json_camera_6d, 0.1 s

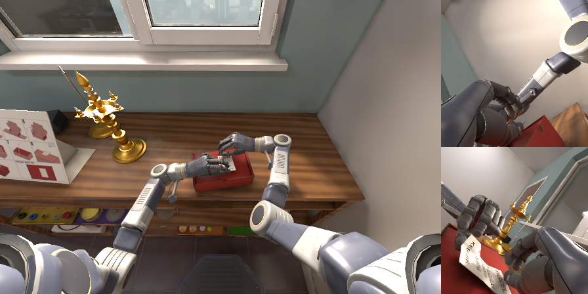R 9 24 685, -74 38 56, -67 -52 -53, 7, tips 16 36 124, 24 58 125, 6 58 125, -10 40 66, -22 39 60. L 11 92 624, 89 18 41, -44 58 69, 17, tips 14 -40 124, 27 -71 126, 7 -71 125, -10 -43 56, -21 -42 51. Base. Head 0 50. Camera 632, 0 -64 -77
{"right": {"position": [0.009, 0.024, 0.685], "rotation": [-0.090, 0.763, -0.640, -0.667, -0.523, -0.530], "gripper": 0.007, "thumb": [0.016, 0.036, 0.124], "index": [0.024, 0.058, 0.125], "middle": [0.006, 0.058, 0.125], "ring": [-0.010, 0.040, 0.066], "little": [-0.022, 0.039, 0.060]}, "left": {"position": [0.011, 0.092, 0.624], "rotation": [0.117, 0.792, -0.599, -0.436, 0.583, 0.686], "gripper": 0.017, "thumb": [0.014, -0.040, 0.124], "index": [0.027, -0.071, 0.126], "middle": [0.007, -0.071, 0.125], "ring": [-0.010, -0.043, 0.056], "little": [-0.021, -0.042, 0.051]}, "base": [0.000, 0.000, 0.000], "head": [0.001, 0.872]}

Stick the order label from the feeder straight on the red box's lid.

{"right": {"position": [0.009, 0.024, 0.685], "rotation": [-0.090, 0.763, -0.640, -0.667, -0.523, -0.530], "gripper": 0.007, "thumb": [0.014, 0.035, 0.124], "index": [0.024, 0.058, 0.125], "middle": [0.006, 0.058, 0.125], "ring": [-0.010, 0.040, 0.066], "little": [-0.021, 0.039, 0.059]}, "left": {"position": [0.012, 0.096, 0.622], "rotation": [0.116, 0.792, -0.600, -0.435, 0.583, 0.686], "gripper": 0.016, "thumb": [0.015, -0.040, 0.125], "index": [0.027, -0.072, 0.126], "middle": [0.007, -0.071, 0.125], "ring": [-0.010, -0.044, 0.056], "little": [-0.022, -0.042, 0.051]}, "base": [0.000, 0.000, 0.000], "head": [0.000, 0.872]}
